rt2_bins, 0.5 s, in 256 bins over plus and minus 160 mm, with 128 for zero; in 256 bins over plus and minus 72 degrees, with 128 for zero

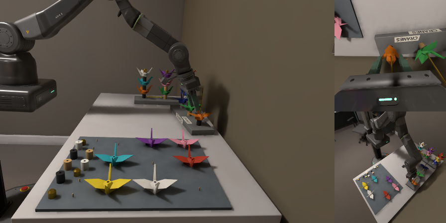R 800 -98 114, 38 6 -92, -16 99 0, 48. Base. Camera 598 -1026 381, 9 95 -31, 99 -7 7

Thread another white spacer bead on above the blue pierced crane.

0 54 92 142 125 146 142 182 128 128 128
